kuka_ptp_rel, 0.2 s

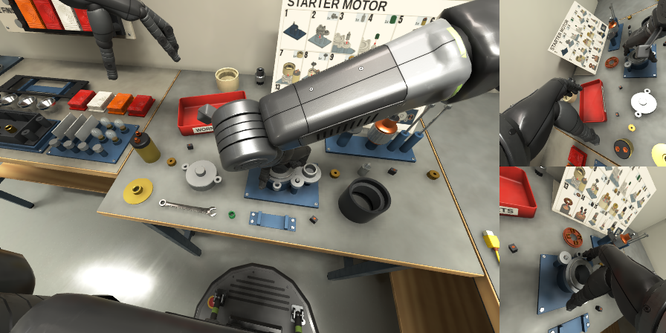R joints 121 3 -106 116 84 -98 139, 388 3 884, -3 -6 -100, 86 -52 0, 96, tips 15 -11 123, 24 105 125, 6 103 125, -10 41 61, -22 40 56. L joints 95 63 -48 103 102 -91 -6, 462 279 1063, 0 0 -100, -65 76 0, 96, tips 15 12 123, 21 -106 124, 4 -106 125, -13 -107 122, -28 -104 102. Torso joints 195. Base. Camera 140 16 1264, 53 11 -84, 17 -98 -2

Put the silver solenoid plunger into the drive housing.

R: PTP_REL {A1 1.00, A2 0.48, A3 1.24, A4 -0.11, A5 1.17, A6 -0.72, A7 -0.92}
R: SET_ring({ring_x 0.0, ring_y -0.2, ring_z 2.3})
